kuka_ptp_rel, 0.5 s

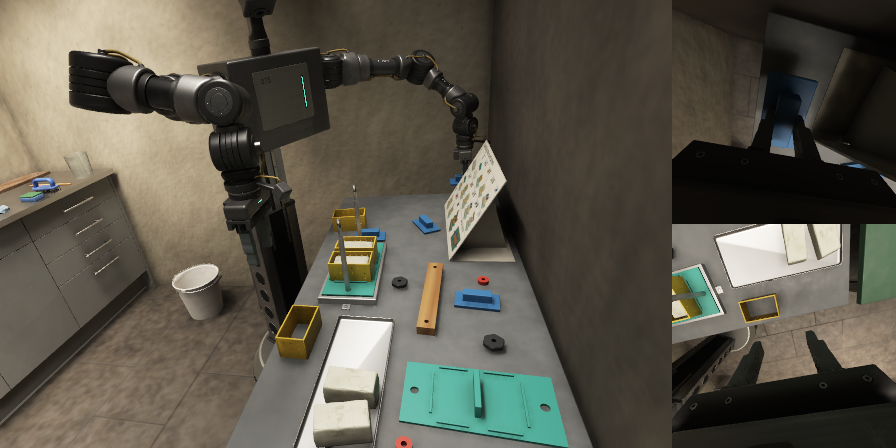R joints 115 52 -124 99 -74 12 -77, 509 -430 1118, 0 0 -100, 52 -85 0, 60. L joints 80 69 -120 76 -50 5 -49, 413 626 897, 1 0 -100, 51 -86 0, 25. Torso joints 884. Base. Camera 1117 -777 1486, -66 61 -44, 72 68 -13

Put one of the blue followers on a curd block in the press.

R: PTP_REL {A1 -0.03, A2 -0.08, A3 -0.02, A4 -0.22, A5 0.00, A6 0.09, A7 -0.14}
L: PTP_REL {A1 18.56, A2 10.51, A3 4.49, A4 23.22, A5 -22.21, A6 -6.31, A7 9.58}
L: GRIP(16.3)
